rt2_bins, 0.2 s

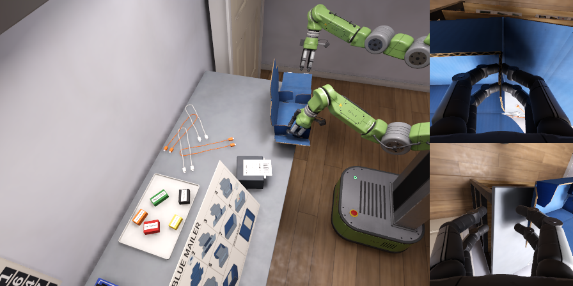R 593 -299 99, 2 43 -90, -9 90 43, 48, tips 18 -32 146, 18 32 147, -18 32 146, -18 -32 147. L 588 108 39, 37 2 -93, -3 100 0, 0, tips 18 4 144, 18 -10 142, -18 -7 141, -18 7 142. Base. Camera 579 966 1036, 27 -55 -79, -94 -32 -9

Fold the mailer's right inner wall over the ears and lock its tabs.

0 128 135 113 137 129 128 157 128 128 128 128 128 128 128 128 128 128 128 128 128 128 128 128 128 128 255 128 128 128 128 128 128 128 128 128 128 128 128 128 128 128
